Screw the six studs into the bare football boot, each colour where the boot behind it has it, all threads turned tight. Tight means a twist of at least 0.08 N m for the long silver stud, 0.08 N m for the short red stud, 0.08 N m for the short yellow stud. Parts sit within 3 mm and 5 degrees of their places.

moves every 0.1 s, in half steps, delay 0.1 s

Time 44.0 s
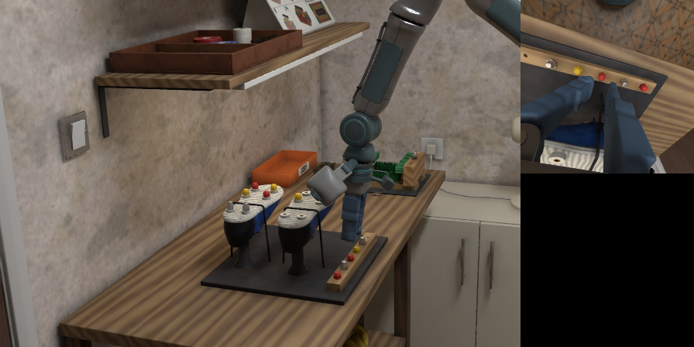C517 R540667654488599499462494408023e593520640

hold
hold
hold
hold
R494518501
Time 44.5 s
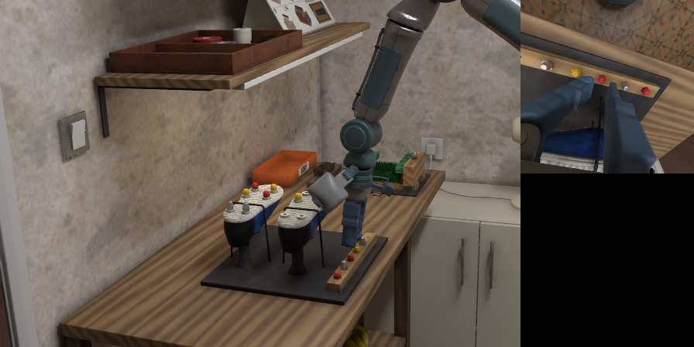C517 R540670654487599499462494408023e591522640

R488536503
R491540504
R499530503
R503520501
R503512501
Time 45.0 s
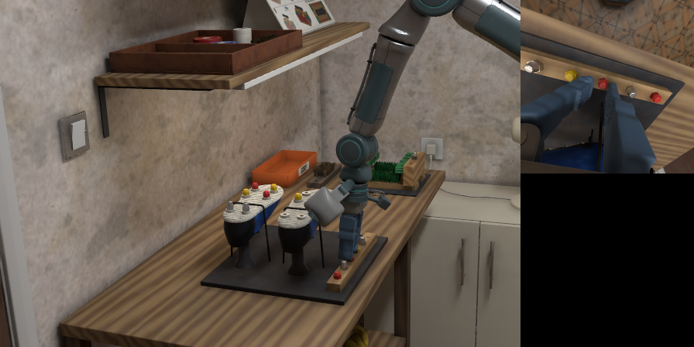C517 R538678655488599499462494408023e586529642

R503506501
R502504499
hold
hold
R502504499500500500486
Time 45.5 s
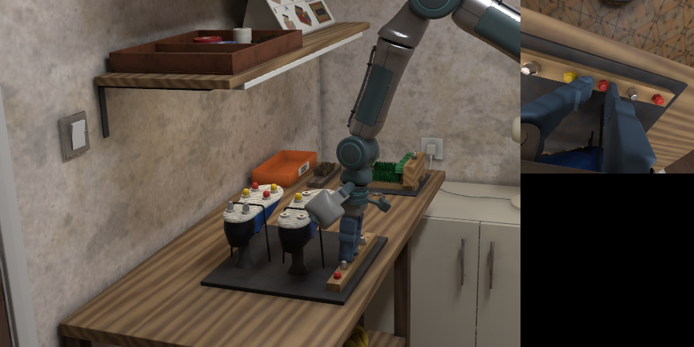C517 R538679655488599499462494408023e585530642

hold
hold
hold
hold
hold
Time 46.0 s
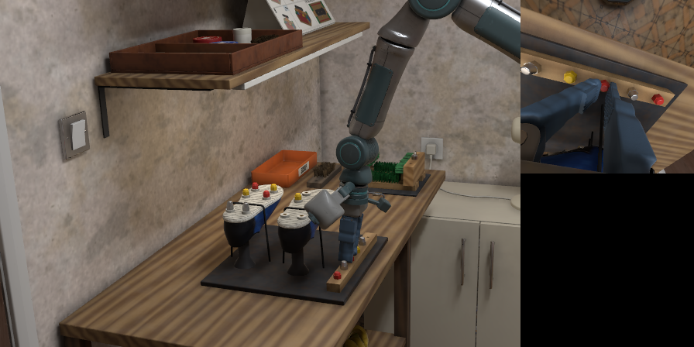C517 R538679655488599498462494408012e585530643

R502498499
R502488499
R503460501
R503424501
R502400499
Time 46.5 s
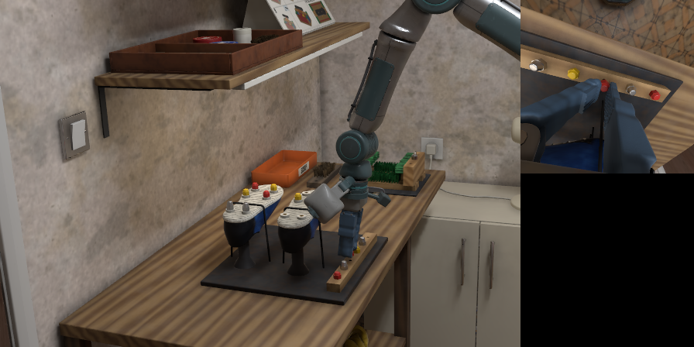C517 R538674656488599498462494408012e587528642

R502396499
R497398504
R493402512
R481416529
R464438553
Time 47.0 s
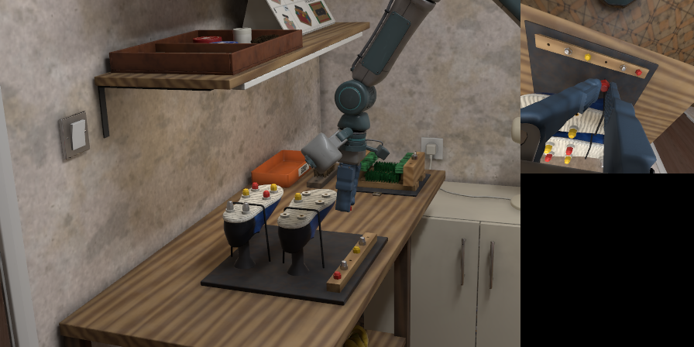C517 R537647658487599499462494408012e601511638

R453464572
R448482581
R446494582
R446500582
R453506572
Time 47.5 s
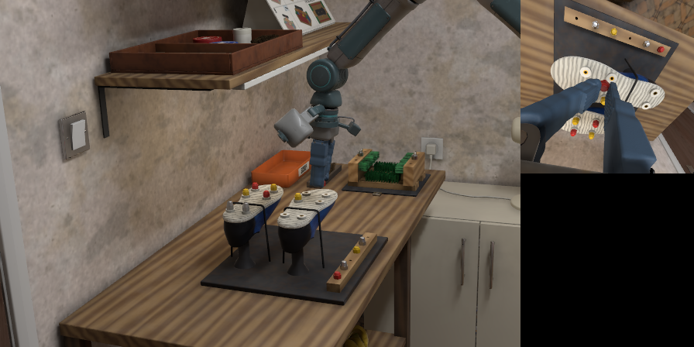C517 R523640678488599498462493408012e599516646

R462508559
R475506536
R492502515
R500498500
hold
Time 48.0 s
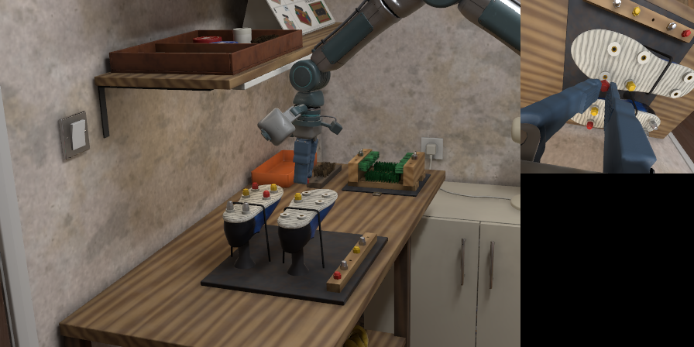C517 R515642690488599498462494408012e593526653

hold
R503510496
R505520496
R505520496
R503512496
